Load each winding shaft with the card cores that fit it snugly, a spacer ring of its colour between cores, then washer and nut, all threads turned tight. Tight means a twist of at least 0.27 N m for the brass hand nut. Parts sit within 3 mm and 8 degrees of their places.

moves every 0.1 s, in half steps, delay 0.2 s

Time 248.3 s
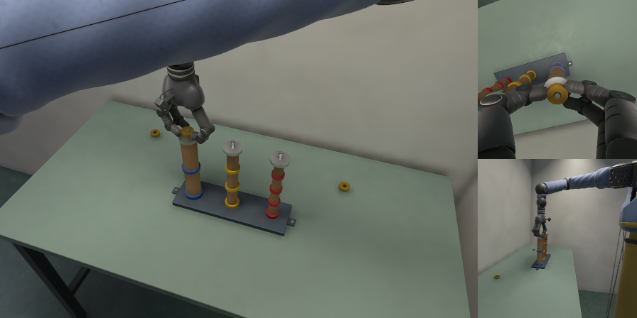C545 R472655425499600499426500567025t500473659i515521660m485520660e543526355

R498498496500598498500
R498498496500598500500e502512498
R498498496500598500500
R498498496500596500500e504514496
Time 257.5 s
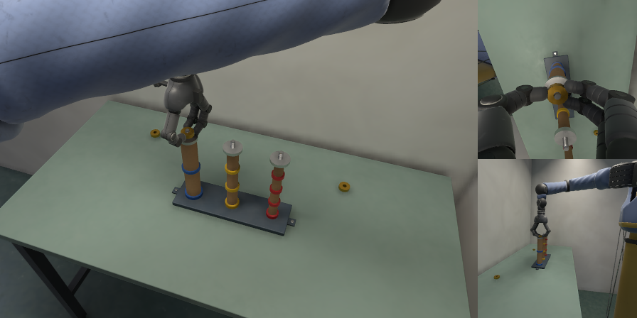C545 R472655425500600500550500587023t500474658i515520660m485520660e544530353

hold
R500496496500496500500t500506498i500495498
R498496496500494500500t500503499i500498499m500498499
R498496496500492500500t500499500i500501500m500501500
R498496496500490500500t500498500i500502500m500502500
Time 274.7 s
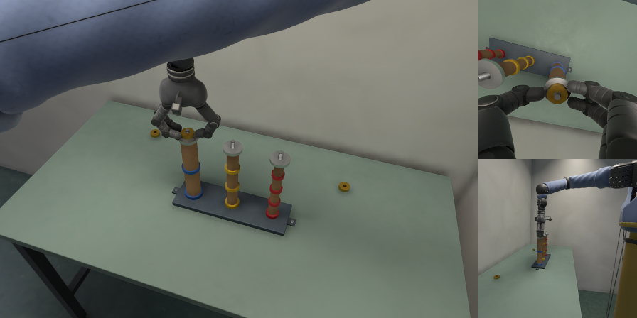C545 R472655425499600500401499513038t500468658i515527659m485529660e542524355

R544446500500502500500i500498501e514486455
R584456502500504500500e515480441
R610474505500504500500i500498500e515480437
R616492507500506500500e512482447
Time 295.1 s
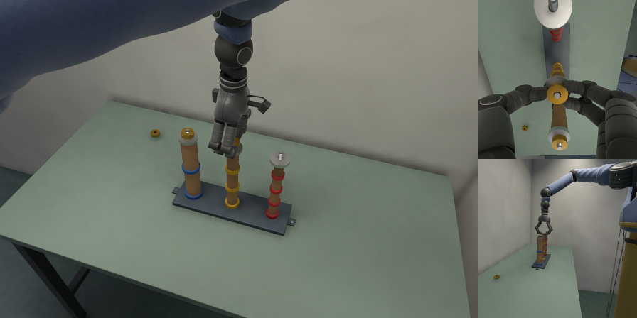C545 R501655416500600500452500412025t500473659i515521660m485520660e543503337

R500498496500602500500e510530494
R498498496498602500500
R498498496498600500500e510532496
R498498496500602500500
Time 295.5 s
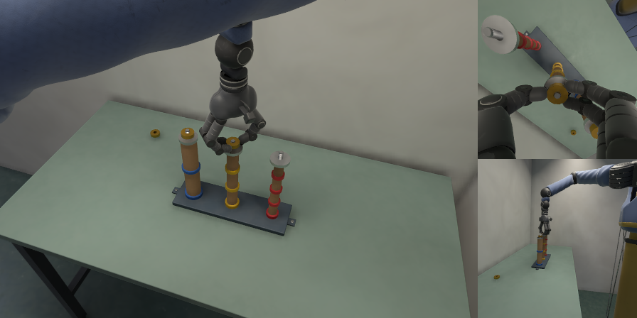C545 R501655416500600500406500466025t500473659i515521660m485520660e545508335

R498498496500602500500
R498498494500602500500e508526494
R498498494500600500500
R498498496500600500500e508528494
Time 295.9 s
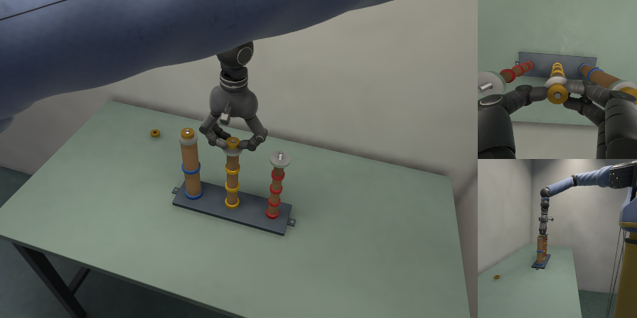C545 R502655416500600500407500538025t500473659i515521660m485520660e546513333

R498498496500600500500
R498498496500602500500e506526496
R498500496500602500500
R496500496500602500500e506530498
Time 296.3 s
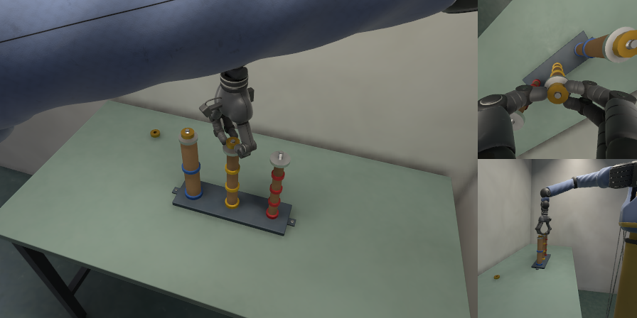C545 R502655416500600500456500590025t500474658i515521660m485520660e548518331

R498498496500600500500
R498498496500600500500i500492497e506530496
R498500496500602500500
R498500496500590500500
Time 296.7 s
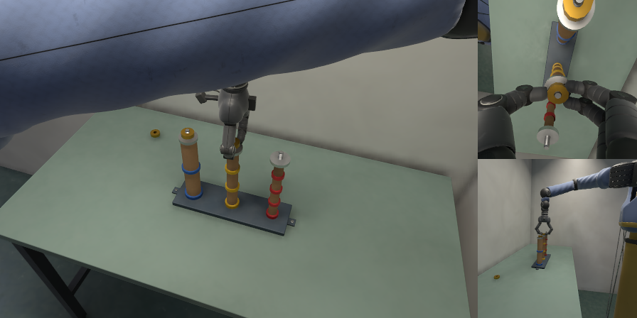C545 R502655416500600500526500596025t500474658i515521660m485521660e549522329

R498498498500552500500
R498498498500518500500
hold
hold
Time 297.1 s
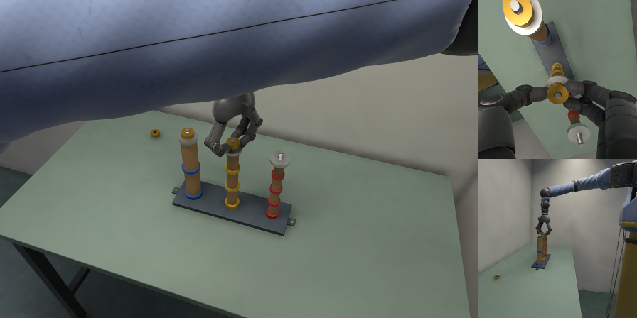C545 R502655416500600500570500571025t500474658i515521660m485520660e550525328

R498498498500498500500t500504498i500495498m500496498
R496498500500496500500t500501500i500499500m500499500
R496498500500492500500t500499500i500501500m500501500
R496498500500488500500t500498500i500502500m500503500e500510506
R496498500500482500500t500497500i500503500m500504500
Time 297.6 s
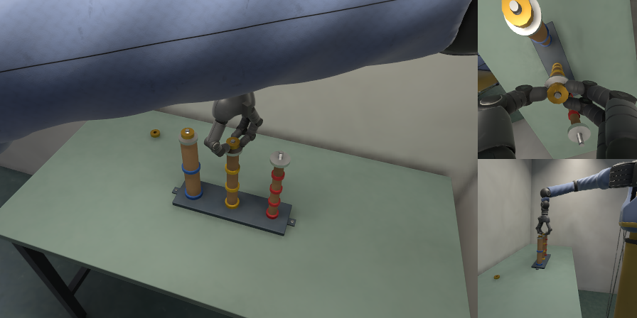C545 R502655416500600500570500572025t500473659i515521660m485520660e550525328

R498498500500470500500t500495500i500505500m500507500
R498498500500442500500t500497500i500505500
R498498500500416500500t500499500e496484510
R496496500500400500500t500502500
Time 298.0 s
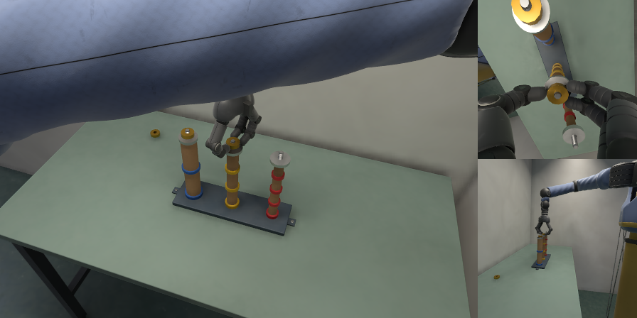C545 R502655416500600500559500580032t500470659i515525660m485525660e550525328

R498496498500398498500e496482510
R498496500500398498500
R498498500500398500500e495484514
R498498500500398500500
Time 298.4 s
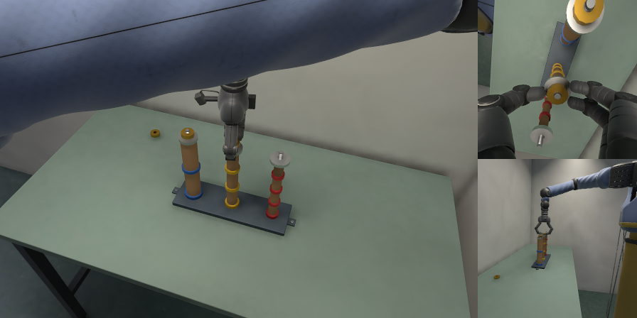C545 R501655416500600500497500600036t500470659i515528660m485529660e549521330

R498498500500398500500e495484512
R498496498500398500500
R496496498500398500500e495482512
R496496498500398500500
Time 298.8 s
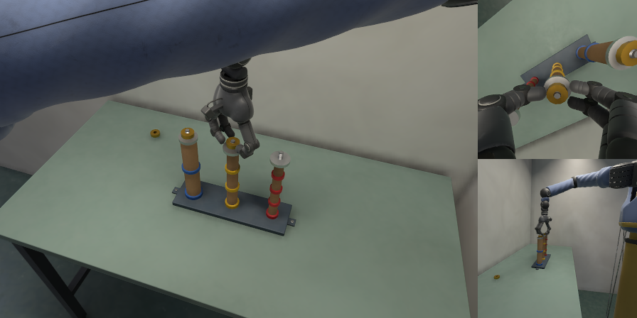C545 R502655416500600500431500572036t500470659i515528660m485529660e547516332

R496498500500398500500e493484516
R498498500502398500500
R498498500502398500500e491484516
R498496498500398498500
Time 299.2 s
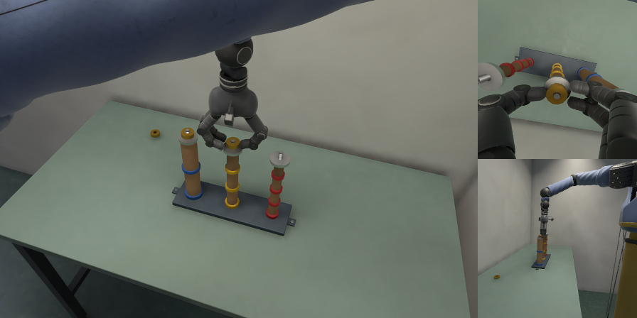C545 R501655416499600499400499507036t500470659i515528660m485529660e546511334

R498498500500398498500e493484518
R498498500500398500500
R498496500500398500500e493484514
R500496498500398500500
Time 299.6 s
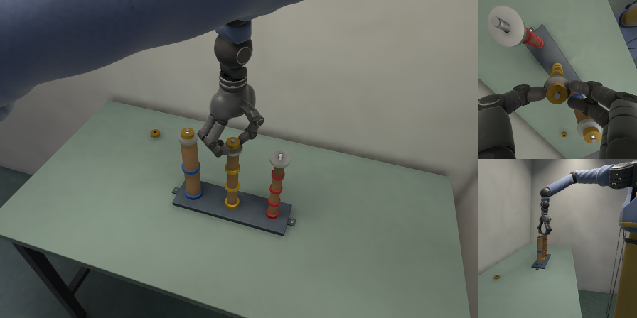C545 R501655416500600500421500438036t500470659i515528660m485529660e544506336

R498496498500398500500e491484514
R498498498500398500500
R498498500502398500500e491484514
R498498500502398500500
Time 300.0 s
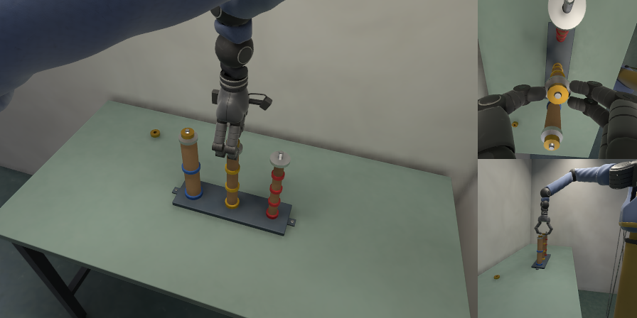C545 R502655416500600499483499401036t500470659i515528660m485529660e542502339

R498496498500398500500e489484519
R498496498500398498500
R498496500500398500500e489484519
R498498498500398500500
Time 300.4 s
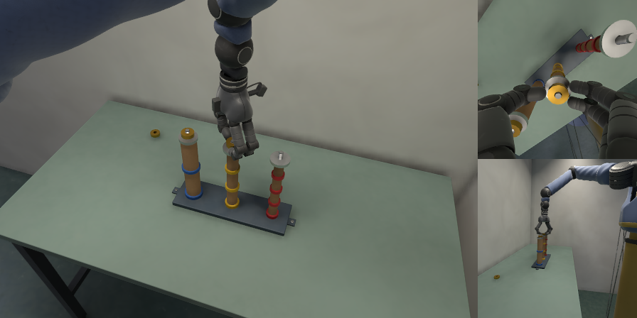C545 R501655416499600499553500415036t500470659i515528660m485529660e540497341

R498498498500398500500e489486519
R498498498500416500500
R498496500502454500500
hold
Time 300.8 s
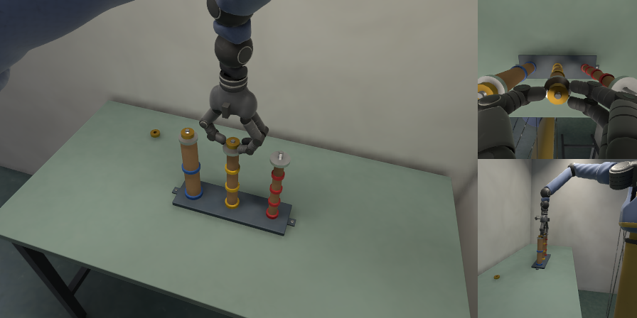C545 R501655416500600499596500473036t500470659i515528660m485529660e537492344

hold
hold
R500500496500504500500t500505500i500495500m500495500
hold
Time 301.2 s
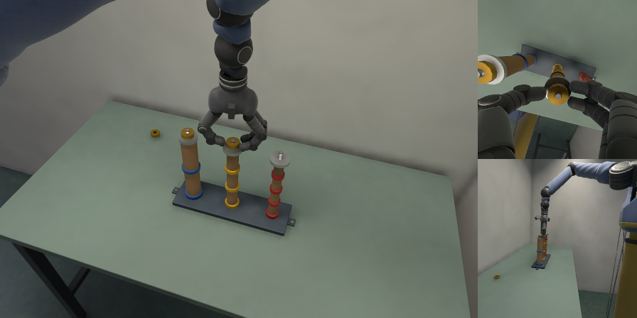C545 R501655416500600500600500493036t500470659i515528660m485529660e536491345

R498498496500506500500t500505500i500495500m500495500
R498498498500510500500t500498500i500495500m500495500
R500498498500516500500i500495500m500495500
R500498498500526500500i500495500m500500499
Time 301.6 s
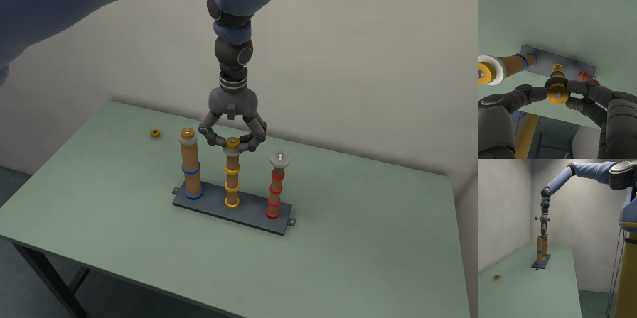C545 R501655416499600500600501491028t500474659i515524660m485524660e536491345

R498498498500556500500t500502499i500500499m500499499e510522500
R496498498500584500500t500506498i500498498m500497498
R498498498500600500500t500508497i500497498m500494498e514530493
R498498496500602500500t500507497i500496498m500494498
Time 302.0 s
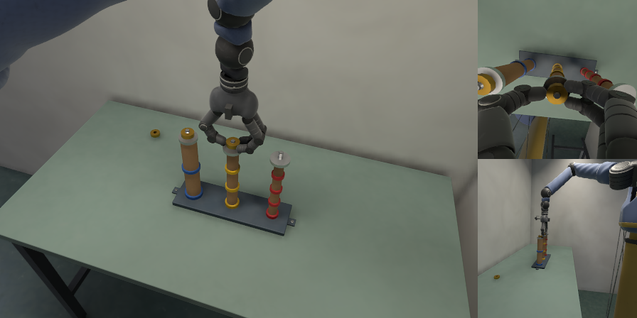C545 R502655416500600500595500468028t500471659i515520660m485523660e537493344

R498496498500602500500t500507497i500494498m500494498e514530491
R498496498500602500500
R498496498500604500500t500507497e512530493
R498496496500604500500m500494498
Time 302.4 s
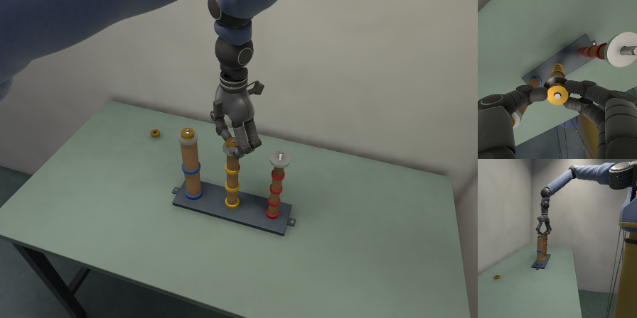C545 R502655416500600500550500414023t500474658i515520659m485521659e540497341

R498498498500602500500e512530493
R496498498500602500500
R496498498500602500500e512528493
R498498498500602500500
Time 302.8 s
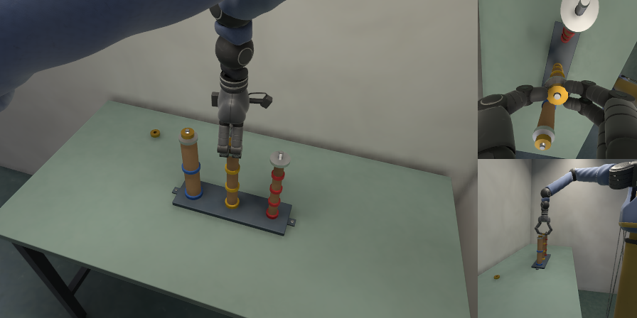C545 R502655416500600500479500402023t500475658i515519660m485520660e542502338

R498498498500604500500e510530496
R498498498500604500500
R498498498500602500500e510530494
R498498498500602500500
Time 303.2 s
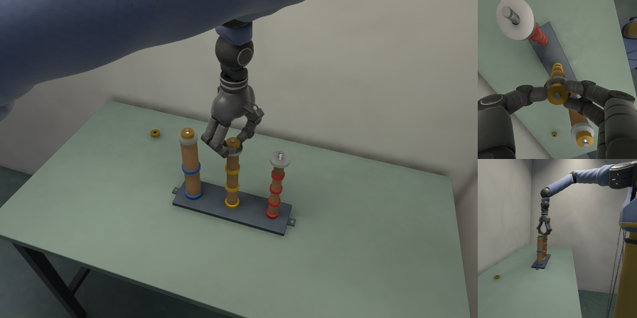C545 R502656416500600500419500442023t500475658i515519660m485520660e544507336

R498498498500604500500e508530496
R498498498500604500500
R498498498500602500500e508530496
R498498498500602500500
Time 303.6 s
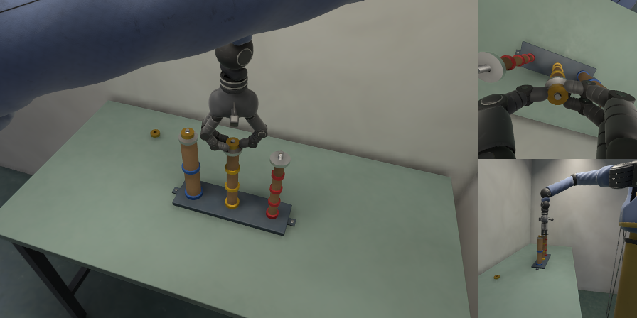C545 R502656416500600500401500512023t500475658i515519660m485520660e546512333

R498498498500602502500e508530494
R498498498500602502500
R498498498500604500500e506528498
R498498498500604500500
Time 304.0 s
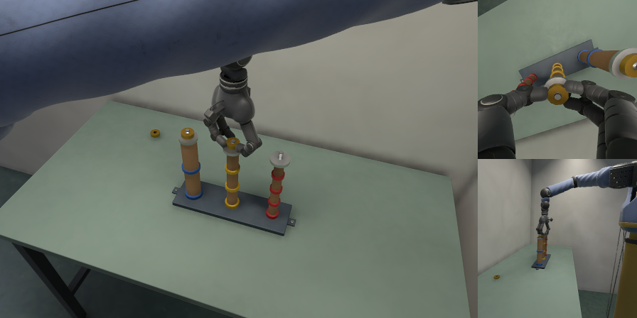C545 R501656416500600500434500575023t500475658i515519660m485521660e548517331

R498498498500602500500e506528496
R498498498500602500500
R500498498500602500500e506528496
R498498498500602500500
